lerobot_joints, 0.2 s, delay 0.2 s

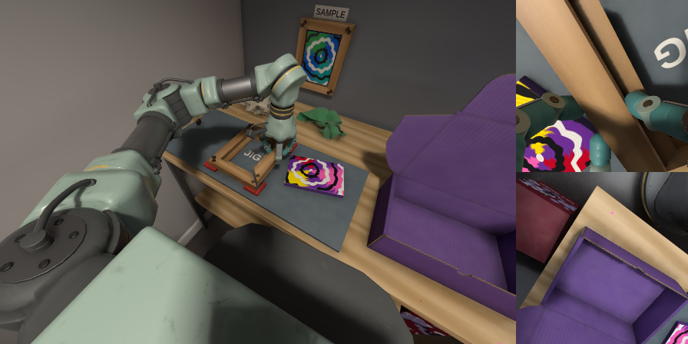R joints 4 127 13 113 -84 108 81, 319 -403 293, 0 0 -100, 0 100 0, 142, tips 0 -82 147, 71 41 147, -71 41 147. L joints 81 38 -73 104 -140 128 104, 491 183 70, 1 -1 -100, 9 100 -1, 34, tips 0 29 147, 20 -13 145, -19 -13 145. Torso joints 261. Base. Head 29 50. Camera 92 36 491, 56 31 -77, 48 -88 0
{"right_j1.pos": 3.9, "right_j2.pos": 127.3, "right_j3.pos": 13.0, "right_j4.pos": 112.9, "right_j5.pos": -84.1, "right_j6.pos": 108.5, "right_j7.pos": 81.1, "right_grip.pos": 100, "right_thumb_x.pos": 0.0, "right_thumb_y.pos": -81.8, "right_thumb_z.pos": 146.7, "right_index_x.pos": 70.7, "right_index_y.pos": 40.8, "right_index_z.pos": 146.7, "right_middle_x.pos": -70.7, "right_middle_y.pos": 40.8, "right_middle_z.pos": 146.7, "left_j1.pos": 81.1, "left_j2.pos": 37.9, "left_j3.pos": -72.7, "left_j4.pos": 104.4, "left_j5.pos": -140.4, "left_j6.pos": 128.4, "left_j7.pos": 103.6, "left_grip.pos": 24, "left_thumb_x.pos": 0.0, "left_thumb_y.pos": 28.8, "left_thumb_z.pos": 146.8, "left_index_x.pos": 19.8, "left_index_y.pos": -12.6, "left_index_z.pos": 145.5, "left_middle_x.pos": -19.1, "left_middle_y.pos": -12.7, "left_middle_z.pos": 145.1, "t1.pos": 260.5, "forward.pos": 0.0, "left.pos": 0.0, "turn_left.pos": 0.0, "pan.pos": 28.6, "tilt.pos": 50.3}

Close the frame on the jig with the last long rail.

{"right_j1.pos": 3.9, "right_j2.pos": 127.3, "right_j3.pos": 13.0, "right_j4.pos": 112.9, "right_j5.pos": -84.1, "right_j6.pos": 108.5, "right_j7.pos": 81.1, "right_grip.pos": 100, "right_thumb_x.pos": 0.0, "right_thumb_y.pos": -81.8, "right_thumb_z.pos": 146.7, "right_index_x.pos": 70.7, "right_index_y.pos": 40.8, "right_index_z.pos": 146.8, "right_middle_x.pos": -70.7, "right_middle_y.pos": 40.8, "right_middle_z.pos": 146.8, "left_j1.pos": 79.6, "left_j2.pos": 37.3, "left_j3.pos": -74.6, "left_j4.pos": 103.5, "left_j5.pos": -141.9, "left_j6.pos": 127.6, "left_j7.pos": 104.1, "left_grip.pos": 13, "left_thumb_x.pos": 0.0, "left_thumb_y.pos": 19.5, "left_thumb_z.pos": 144.6, "left_index_x.pos": 18.0, "left_index_y.pos": -7.3, "left_index_z.pos": 144.3, "left_middle_x.pos": -18.5, "left_middle_y.pos": -6.9, "left_middle_z.pos": 143.9, "t1.pos": 260.5, "forward.pos": -0.2, "left.pos": -0.1, "turn_left.pos": 0.0, "pan.pos": 28.5, "tilt.pos": 50.2}
